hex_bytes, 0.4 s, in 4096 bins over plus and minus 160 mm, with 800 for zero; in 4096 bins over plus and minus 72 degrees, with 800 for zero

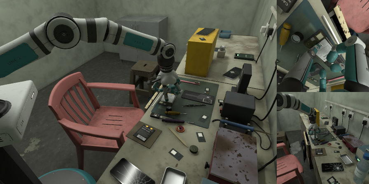R 124 524 710, 9 100 3, 43 -7 90, 38, tips 0 -27 156, 26 -8 108, 16 22 108, -16 22 109, -25 -8 108. Camera 560, -4 57 82, 100 6 0

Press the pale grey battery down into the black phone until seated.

80D8047F78008007FFC648008847E4800800800800800800800800800800800800
